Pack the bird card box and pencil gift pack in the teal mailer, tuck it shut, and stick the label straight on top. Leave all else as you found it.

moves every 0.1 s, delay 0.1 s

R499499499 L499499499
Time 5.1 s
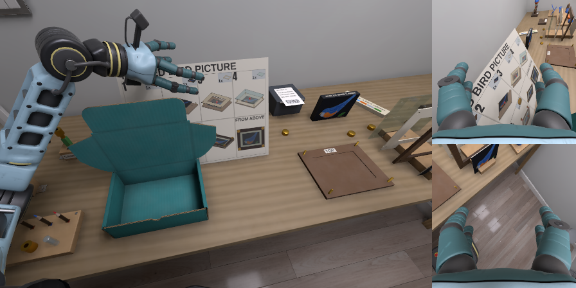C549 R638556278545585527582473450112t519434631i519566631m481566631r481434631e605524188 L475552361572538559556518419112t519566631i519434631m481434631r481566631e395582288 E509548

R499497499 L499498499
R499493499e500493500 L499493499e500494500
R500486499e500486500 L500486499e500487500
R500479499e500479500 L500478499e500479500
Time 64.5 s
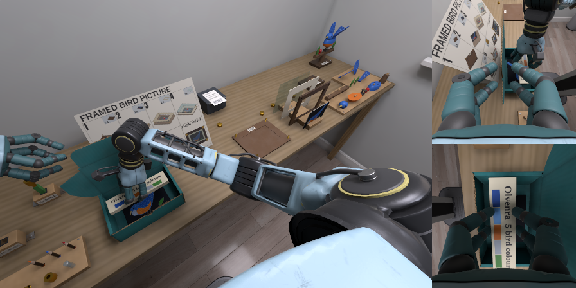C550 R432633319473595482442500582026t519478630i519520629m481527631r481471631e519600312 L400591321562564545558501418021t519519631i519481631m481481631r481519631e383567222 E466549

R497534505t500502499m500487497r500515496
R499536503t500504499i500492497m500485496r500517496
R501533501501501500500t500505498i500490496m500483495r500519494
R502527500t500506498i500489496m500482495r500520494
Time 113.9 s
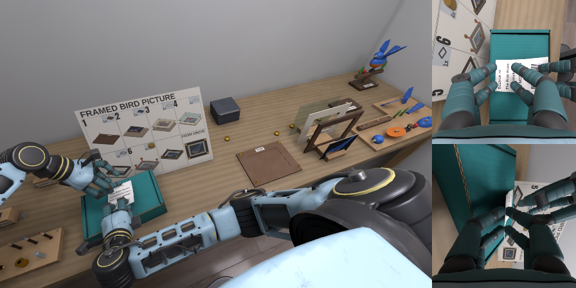C550 R426637308459550577476413544000t519496631i519509631m481508631r481494630e519610295 L417633327544586525547502412022t519519631i519481631m481481631r481519631e393576237 E466549

R502504498t500502499i500496499m500497499r500502500 L509518499
Rt500501500i500499500m500499500r500501500 L505515498
R501499500t500499500i500501500m500501500r500499500 L503513498
R501498500500499500500t500497500i500503500m500503500r500497500 L502510498
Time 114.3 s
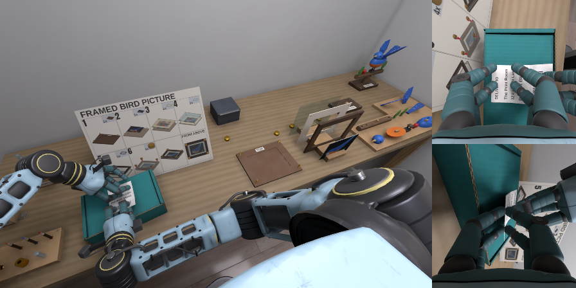C550 R426639308459550576476413544000t519495631i519509631m481508631r481494630e520610295 L420638327544586525547502412022t519519631i519481631m481481631r481519631e394578238 E466549

R500496500t500495500i500505500m500505500r500495500 L502509499
R500496501500498500500t500490499i500506500m500506500r500492500 L501509499
R500496501500497501500t500491498i500503500r500492499 L501509499
R501497500500494501500t500493498r500493499
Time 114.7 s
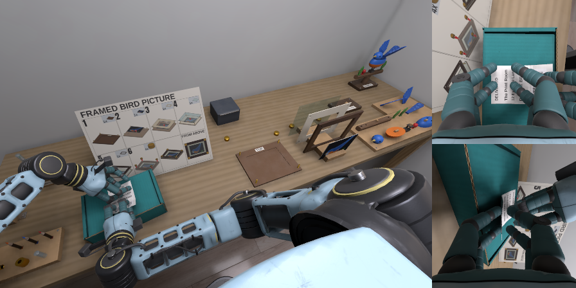C549 R426639309459550576475413543009t519488632i519513631m481512631r481487631e519610296 L420639328543586526547502412022t519519631i519481631m481481631r481519630e394578238 E466549

R502498499500491500500 Lr500500502
R503498496499489500500i500499500m500499500r500498500
R505499494499488500500t500504499i500495498m500495498r500505499 Lm500500501r500500502
R506499491499489500500r500506499
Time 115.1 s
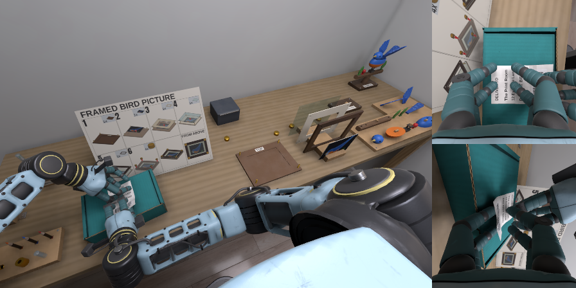C549 R426638309452550572472413541018t519480631i519514631m481514631r481481630e522610298 L420639328543587525547502412022t519519631i519481631m481481631r481519630e394578238 E466549

R508499488500492500500i500497499m500497499 L501509499500500500500r500500502
R509498484500497500500t500502500
R509498481500503500500m500499500e498503493
R509498480499506500500t500501500i500499500r500506497 Lr500499502
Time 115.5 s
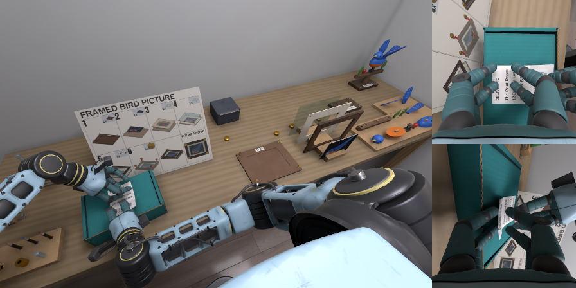C550 R427638306445549568469413538010t519484630i519510629m481510629r481482632e527610300 L420639327543587525547501412022t519519631i519481631m481483630r481520631e394578238 E466549

R508497482499506499500t500502500i500498500m500499500r500506497 Lm500496502r500497502
R506497486t500500501i500505502m500505502r500502499 Lr500493501
R505497491500503499500r500503499 Lr500490500
R502499497500502500500r500501500 L499510500m500498500r500488499
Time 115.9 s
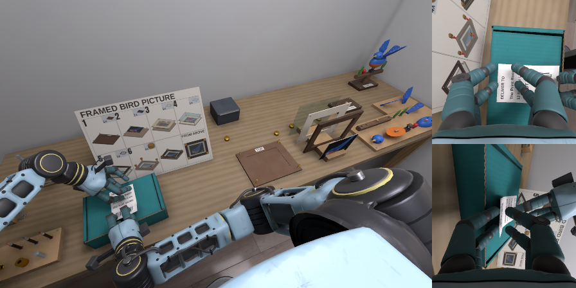C549 R430638301449550570471413540010t519485631i519512630m481511630r481485631e525612298 L420639327544587524548500412022t519519631i519481631m481481632r481527633e394578239 E466549

Lr500487499
Ri500501500 Lr500487498
Rm500501500 Lr500486498
Lr500485497
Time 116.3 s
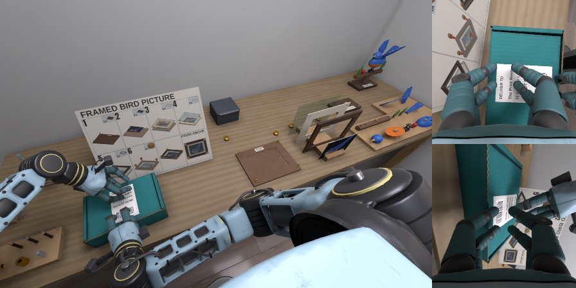C549 R430638301450550571471413541014t519484631i519515631m481514631r481485631e524612298 L420639328544587524548500412022t519519631i519481631m481480631r481525633e394578240 E466549

Lm500501500r500483497
R497501502 Lr500483496
R497501503 Lr500483496
Lm500501500
